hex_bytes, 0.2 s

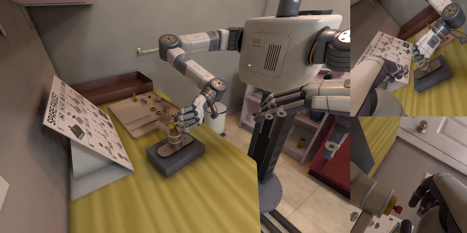R -25 314 449, -97 21 -15, 15 0 -99, 11, tips 18 28 106, 18 66 108, 6 43 74, -10 40 65, -21 39 59. L 210 197 237, -22 95 22, 68 31 -67, 96, tips 15 12 123, 21 -106 124, 4 -106 125, -13 -107 122, -28 -104 102. Base. Camera 1314, -3 54 84, 100 6 0

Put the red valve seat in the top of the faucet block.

7C78077F779F9A87FBE2A8008008008008008008008008008008008007FE7FF80C800800800800800800000800800800800800800800800800800800800800800800800800800
